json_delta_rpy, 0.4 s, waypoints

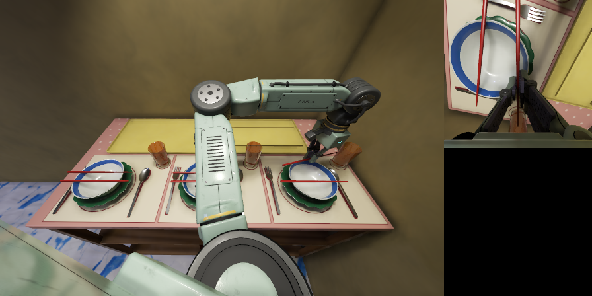R 677 -169 105, 1 0 -100, 82 57 1, 5. Base. Head 20 47. Camera 231 27 534, 64 23 -73, 34 -94 0

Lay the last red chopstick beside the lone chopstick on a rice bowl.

{"arm": {"position": {"x": -46.0, "y": -6.6, "z": -15.1}, "rotation": {"roll": 0.0, "pitch": 0.5, "yaw": -15.0}, "grip": 0.00}, "head": {"pan": -0.2, "tilt": 0.0}}
